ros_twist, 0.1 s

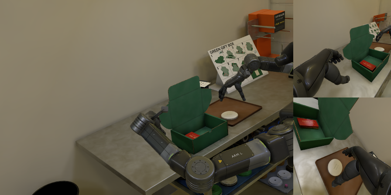R 557 -179 124, 0 1 -100, 87 49 0, 96, tips 15 -12 123, 21 106 124, 4 106 125, -13 107 121, -28 104 102. L 570 337 192, 5 -59 -81, -84 41 -35, 60, tips 15 -9 125, 21 -84 126, 4 -85 125, -12 -85 122, -27 -87 109. Base. Camera -475 1245 914, 71 -59 -38, -67 -73 -14

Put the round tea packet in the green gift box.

right_twist: {linear: {x: 0.073, y: -0.016, z: -0.117}, angular: {x: 0.01, y: -0.03, z: -0.23}}
right_gripper: {position: 0.096}
right_thumb: {thumb_x: 0.000, thumb_y: 0.000, thumb_z: 0.000}
right_index: {index_x: 0.000, index_y: 0.000, index_z: 0.000}
right_middle: {middle_x: 0.000, middle_y: 0.000, middle_z: 0.000}
right_ring: {ring_x: 0.000, ring_y: 0.000, ring_z: 0.000}
right_little: {little_x: 0.000, little_y: 0.000, little_z: 0.000}
left_twist: {linear: {x: 0.000, y: 0.000, z: 0.000}, angular: {x: 0.00, y: 0.00, z: 0.00}}
left_gripper: {position: 0.060}
left_thumb: {thumb_x: 0.000, thumb_y: 0.000, thumb_z: 0.000}
left_index: {index_x: 0.000, index_y: 0.000, index_z: 0.000}
left_middle: {middle_x: 0.000, middle_y: 0.000, middle_z: 0.000}
left_ring: {ring_x: 0.000, ring_y: 0.000, ring_z: 0.000}
left_little: {little_x: 0.000, little_y: 0.000, little_z: 0.000}
cmd_vel: {linear: {x: 0.000, y: 0.000}, angular: {z: 0.00}}
